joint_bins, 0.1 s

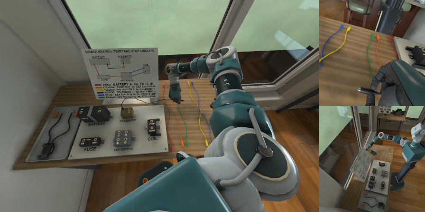R joints 83 47 -124 62 -56 93 51, 422 -368 33, -25 -24 -94, -77 63 4, 0, tips 18 35 106, 19 56 108, 7 44 65, -10 42 58, -21 41 53. Torso joints 758. Base. Head -29 57. Camera 115 -38 645, 47 -26 -84, -48 -88 0

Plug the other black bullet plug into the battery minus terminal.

132 135 132 140 126 127 113 0 128 129 127 128 128 128 128 128 128 128 128 128 128 128 128 128 128 128 128 128 128
